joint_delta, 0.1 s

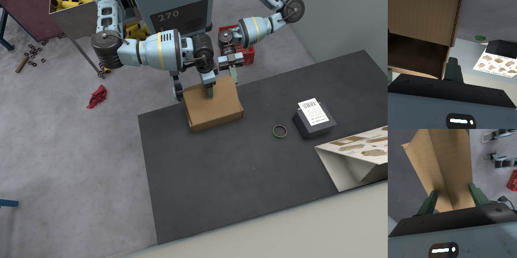R joints 118 10 -98 92 93 -82 -9, 468 19 964, 4 0 -100, -100 -1 -4, 75. L joints 69 48 -95 136 -32 -85 92, 442 152 914, 96 -10 -26, 10 99 1, 0. Torso joints 444. Base. Camera 984 -81 1692, -43 0 -90, 25 96 -12

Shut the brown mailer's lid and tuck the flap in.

R501500500501500500500499 L553519518461633611486500 B500500500
